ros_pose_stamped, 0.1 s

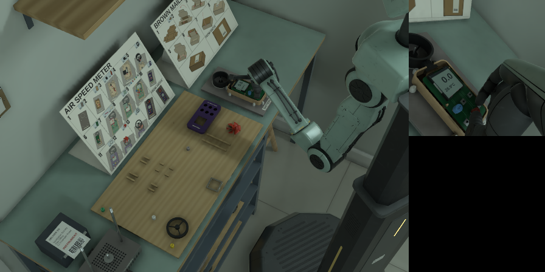R 540 17 827, -4 -2 -100, 74 -68 -2, 4, tips 22 39 129, 24 72 131, 8 52 84, -13 49 75. Base. Camera -491 780 2288, 52 -27 -81, -47 -88 -1
pose: {position: {x: 0.5397, y: 0.0172, z: 0.8266}, orientation: {x: -0.915, y: -0.402, z: 0.022, w: 0.001}}
gripper: {position: 0.0042}
thumb: {thumb_x: 0.0220, thumb_y: 0.0387, thumb_z: 0.1289}
index: {index_x: 0.0240, index_y: 0.0717, index_z: 0.1311}
middle: {middle_x: 0.0083, middle_y: 0.0523, middle_z: 0.0838}
ring: {ring_x: -0.0135, ring_y: 0.0487, ring_z: 0.0752}
base: {forward: 0.0000, left: 0.0000, turn_left: 0.000}

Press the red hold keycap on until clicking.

pose: {position: {x: 0.5397, y: 0.0172, z: 0.8271}, orientation: {x: -0.915, y: -0.402, z: 0.022, w: 0.001}}
gripper: {position: 0.0047}
thumb: {thumb_x: 0.0220, thumb_y: 0.0394, thumb_z: 0.1284}
index: {index_x: 0.0235, index_y: 0.0738, index_z: 0.1311}
middle: {middle_x: 0.0083, middle_y: 0.0524, middle_z: 0.0862}
ring: {ring_x: -0.0135, ring_y: 0.0483, ring_z: 0.0783}
